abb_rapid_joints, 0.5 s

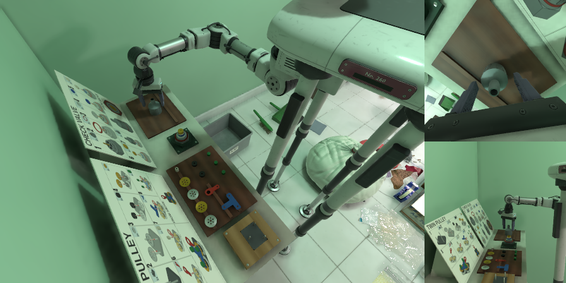R joints 10 94 -85 95 -85 95 -49, 662 327 60, -1 0 -100, 71 70 -1, 73. Torso joints 564. Base. Camera -26 678 744, 41 -44 -80, -74 -68 -1
MoveAbsJ [10.1,93.8,-84.9,95.0,-85.1,94.6,-49.2], vmax, fine, tool0;
g_MoveTo 73.1;
Set_torso [563.7];
Set_base [0.0,0.0,0.0];

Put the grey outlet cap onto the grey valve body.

MoveAbsJ [10.3,92.3,-86.3,95.5,-86.7,93.3,-49.0], vmax, fine, tool0;
Set_torso [557.0];
